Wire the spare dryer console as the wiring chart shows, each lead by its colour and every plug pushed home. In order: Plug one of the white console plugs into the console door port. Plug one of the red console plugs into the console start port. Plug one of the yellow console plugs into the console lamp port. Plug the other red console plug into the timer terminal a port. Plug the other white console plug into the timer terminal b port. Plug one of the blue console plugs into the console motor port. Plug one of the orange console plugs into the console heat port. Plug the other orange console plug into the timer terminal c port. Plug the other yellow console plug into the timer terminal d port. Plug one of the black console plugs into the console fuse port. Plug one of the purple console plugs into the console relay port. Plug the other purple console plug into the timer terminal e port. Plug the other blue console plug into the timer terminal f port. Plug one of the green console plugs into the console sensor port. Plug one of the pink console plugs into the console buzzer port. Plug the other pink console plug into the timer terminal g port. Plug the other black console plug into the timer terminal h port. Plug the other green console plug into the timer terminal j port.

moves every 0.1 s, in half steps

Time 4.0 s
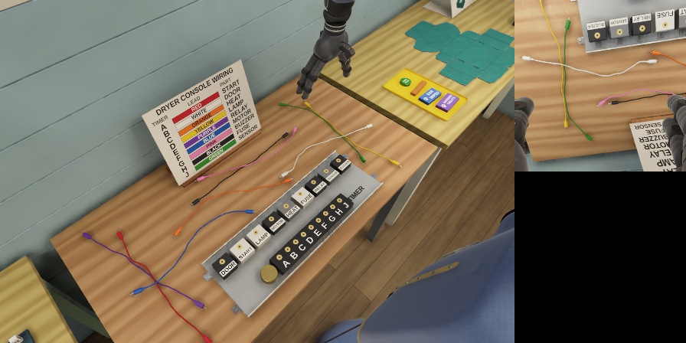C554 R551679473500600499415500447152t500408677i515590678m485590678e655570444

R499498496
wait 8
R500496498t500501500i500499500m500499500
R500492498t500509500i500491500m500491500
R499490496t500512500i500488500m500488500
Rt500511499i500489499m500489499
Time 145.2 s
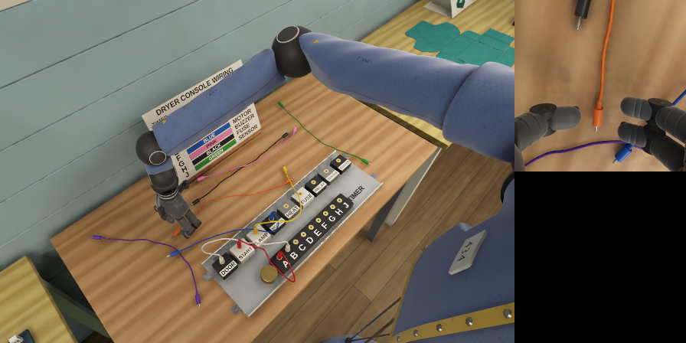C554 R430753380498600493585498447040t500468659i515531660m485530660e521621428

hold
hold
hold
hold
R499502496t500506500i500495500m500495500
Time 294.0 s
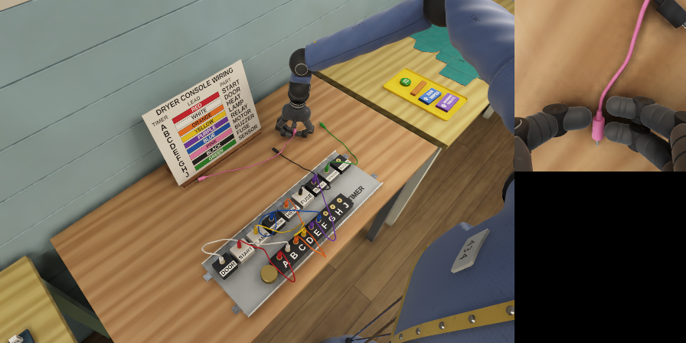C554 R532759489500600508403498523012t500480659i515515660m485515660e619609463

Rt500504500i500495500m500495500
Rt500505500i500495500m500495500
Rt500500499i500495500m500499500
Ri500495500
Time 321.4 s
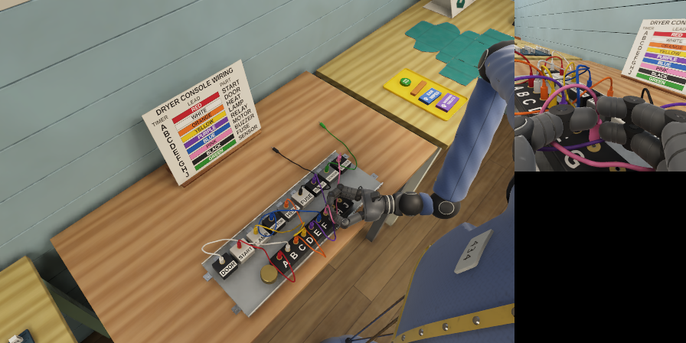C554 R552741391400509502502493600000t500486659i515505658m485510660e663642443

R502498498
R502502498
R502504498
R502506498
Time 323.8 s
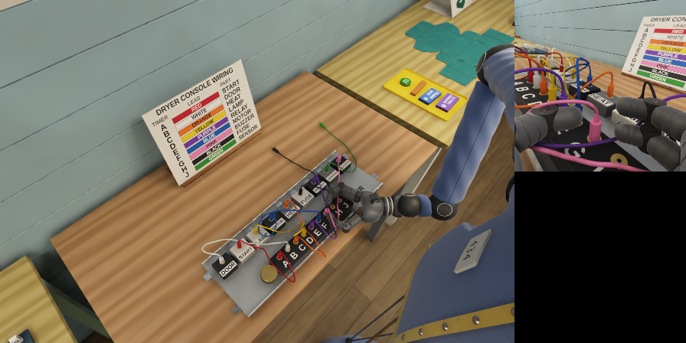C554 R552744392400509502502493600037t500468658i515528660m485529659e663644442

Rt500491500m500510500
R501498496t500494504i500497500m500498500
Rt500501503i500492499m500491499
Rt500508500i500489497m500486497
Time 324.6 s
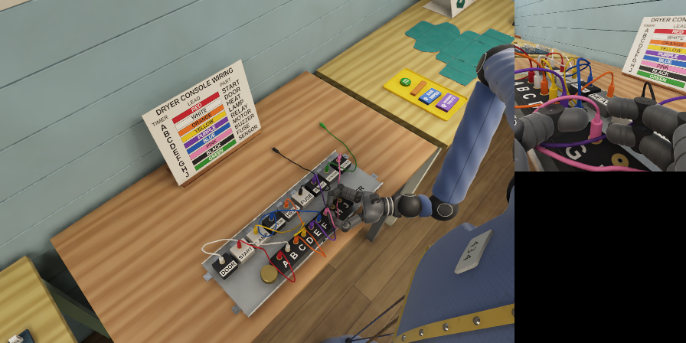C554 R552744391400509502502493600018t500476656i515516658m485517658e663644442

Ri500499502m500499502
Rt500499501i500498501m500498501
R510496498t500500501i500498501m500498501
R530492498
R553480499502500500500t500501501i500499501m500498501
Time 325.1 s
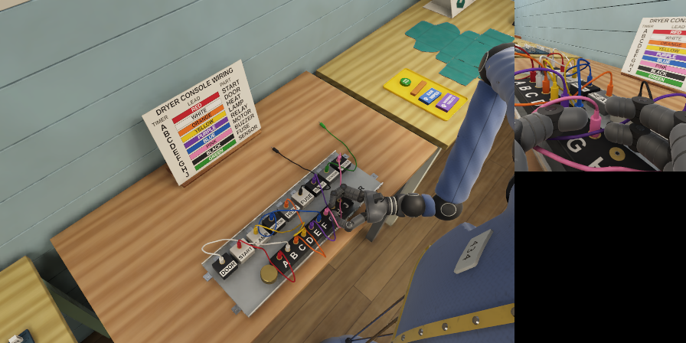C554 R556743392400509502502493600016t500476657i515514659m485515659e664643442

R573462499507500496500
R573436499513498491500i500498500
R550406496522496487500t500499501i500510500m500509500
R524386495529494482500t500492500i500517500m500516500
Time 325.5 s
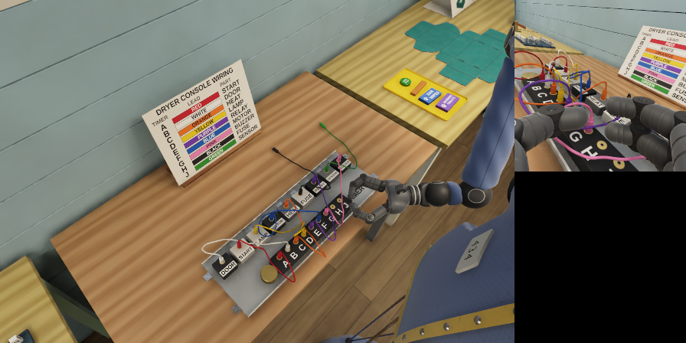C554 R569728392401517503499481598020t500475658i515518660m485519660e672626444

R507414494522496487500t500492500
R501462496509496496500t500494500
R499494496502498500500t500498501
R500500500
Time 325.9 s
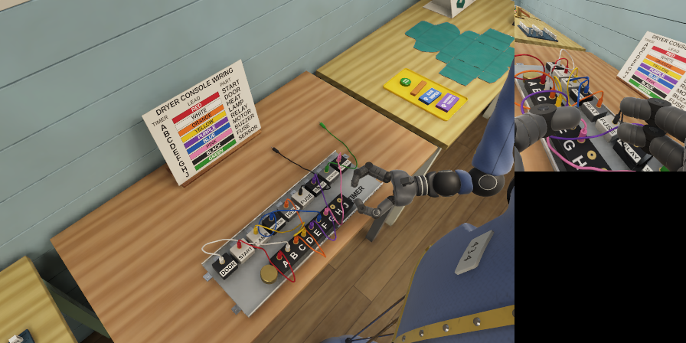C554 R569720391402522503497474596039t500468659i515530660m485530660e676611446

hold
R499490496502500500500
R499454494513498491500t500500499
R497418496525494483500
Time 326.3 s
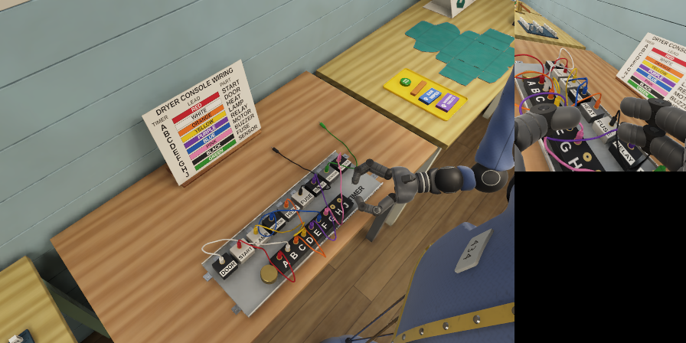C554 R569714392403525503495468595039t500468659i515530660m485530660e677607446

R492400502532490479500
R487400507534488477500
R469412527538484474500
R447436558543480471500
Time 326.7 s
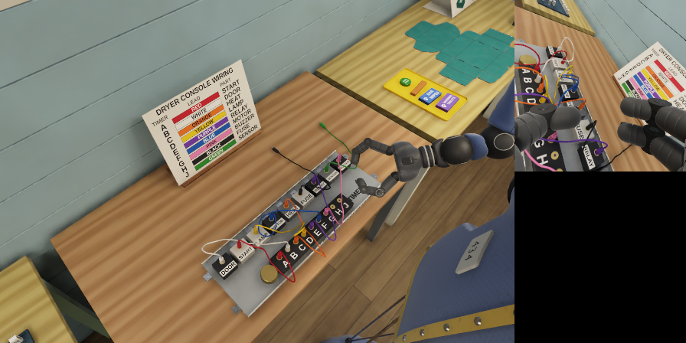C554 R564696396409542503478447582039t500468658i515530660m485530660e683576443

R429464580547474468500
R421486592546472464500
R421496594544470465500
R427498591542468465500
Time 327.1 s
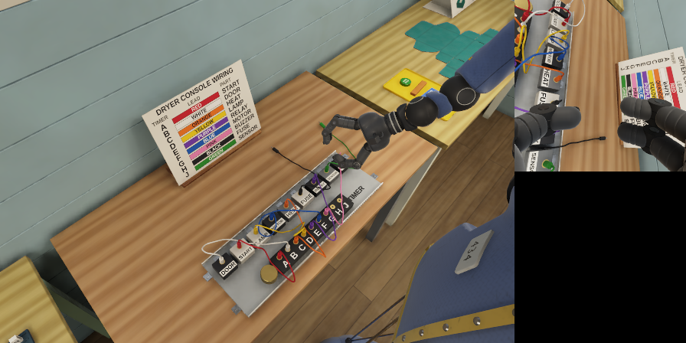C554 R548694415421562502449433553040t500468658i515530660m485530660e686561439

R432500585540468465500
R435500581536468466500
R436500578534466467500
R442500575530466467500
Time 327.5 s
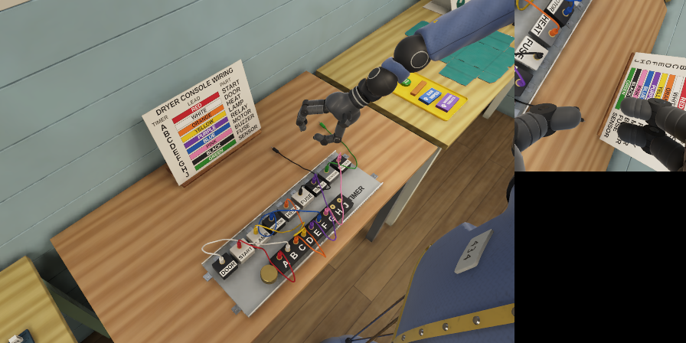C554 R534695433437578503424438520040t500468658i515530660m485530660e682568443

R443500573527466470500
R445500570525466470500
R448506566521468471500
R450510563519468472500
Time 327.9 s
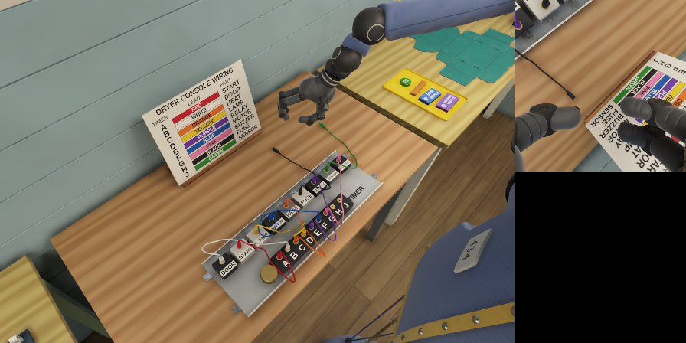C554 R523696449453588503412453490040t500468658i515530660m485530660e671591450

R453522561519468472500
R459554551517464472500
R465586540516460470500
R480612524516458468500
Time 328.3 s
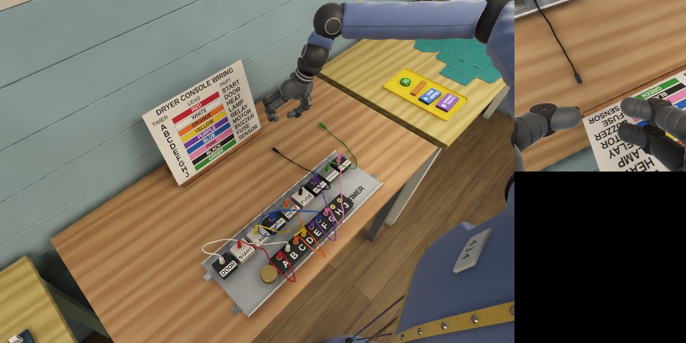C554 R515710461470595502412473461040t500468658i515530660m485530660e651618455

R492624510514460469500
R500630502510462471500
R500630502509464476500e425564495
R502622500508468478500e429536500
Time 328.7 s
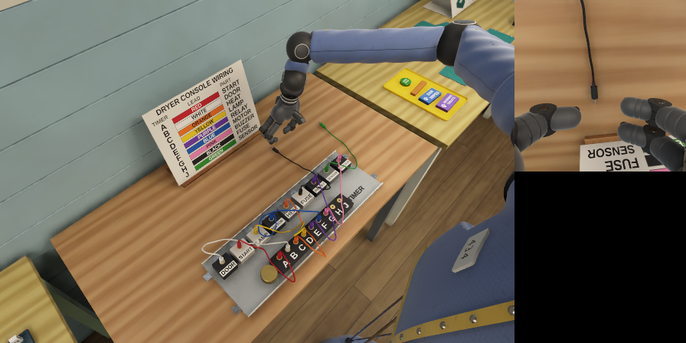C554 R515737463488599502423492437040t500468658i515530660m485530660e634634455

R500608500505476483500e439520502
R500584500504486489500e461520498
R502560500
R504530497
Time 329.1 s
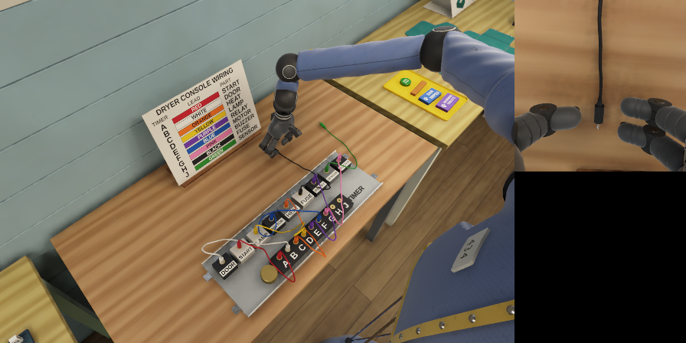C554 R515753464494600503428498430040t500468658i515530660m485530660e624638455

R501508496
hold
hold
R499500496t500505500i500495500m500495500
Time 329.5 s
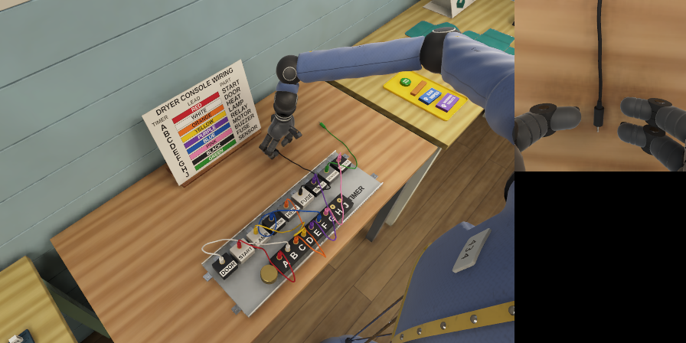C554 R515754464494600504428498430039t500468658i515530660m485530660e624639454

R501504496
R501508496500500502500i500495500m500495500
R502510498t500503500i500495500m500495500
R502512498i500495500m500495500
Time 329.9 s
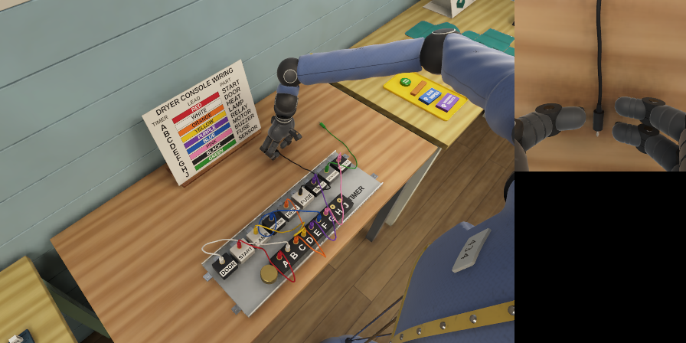C554 R515756464493600504428498430027t500474658i515524660m485524660e625640454

R501514496t500502500i500495500m500495500
R501514496t500503500i500495500m500495500
R502510498t500504500i500495500m500495500
Rt500504500i500495500m500495500
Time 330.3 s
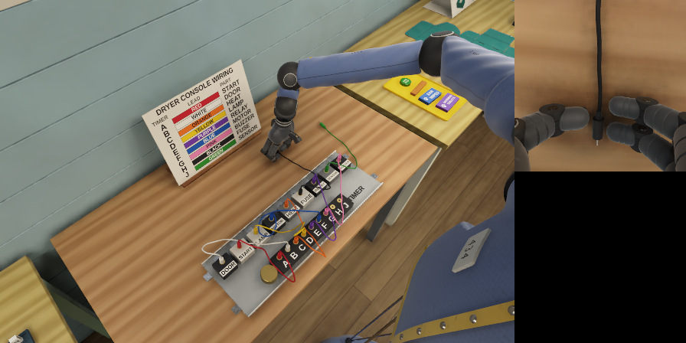C554 R515759464493600504428498430018t500477658i515518660m485518660e624641454

Rt500504500i500495500m500495500
Rt500504500i500495500m500495500
Rt500504500i500495500m500495500
Rt500504500i500495500m500495500
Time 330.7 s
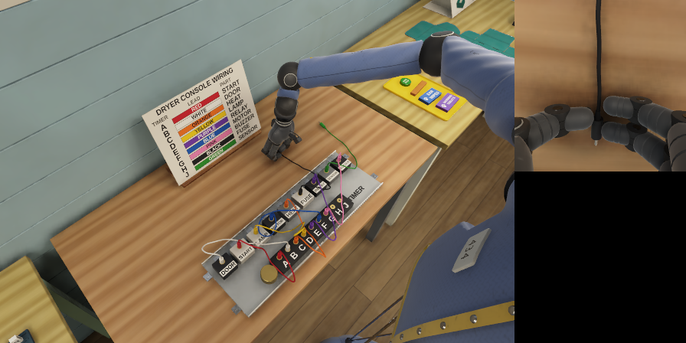C554 R515759464493600504428498430007t500482659i515512660m485512660e624641454

Rt500504500i500495500m500495500
Rt500500499i500500499m500499500
Rt500503498i500498499m500497498
Rt500504498i500498499m500496498
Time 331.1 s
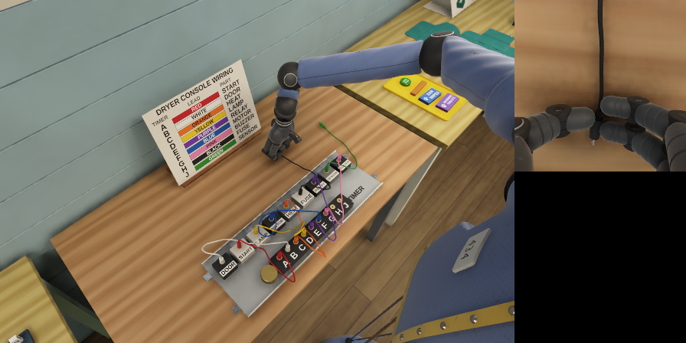C554 R515759464493600504428498430004t500483658i515509659m485511660e624641454

hold
Rt500504498i500498499
Rt500505498i500497499
Rm500495498
Rt500506497i500496498
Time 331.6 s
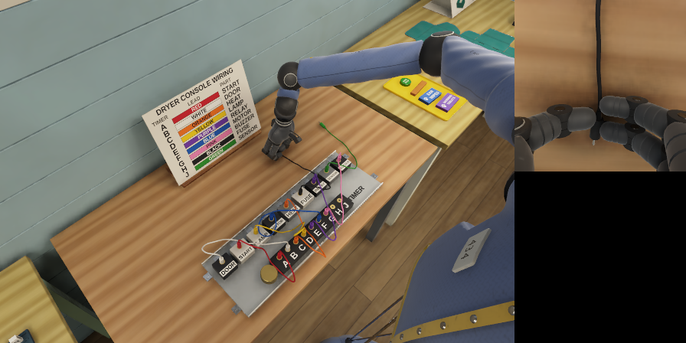C554 R515759464493600504428498430003t500484659i515508660m485511660e624641454

R499494496m500494497
R499480496t500506497
R502462498
R501440496500504502500
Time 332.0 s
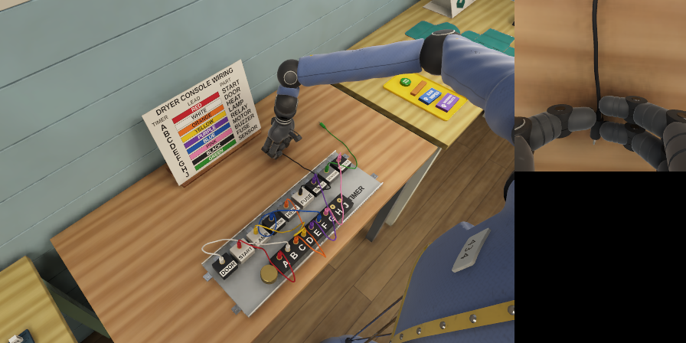C554 R515756464493600504428498430003t500484659i515508659m485511661e625640454

R500424492499510506500
R504410479495524517500
R511402463491540526500
R521406443484552534500
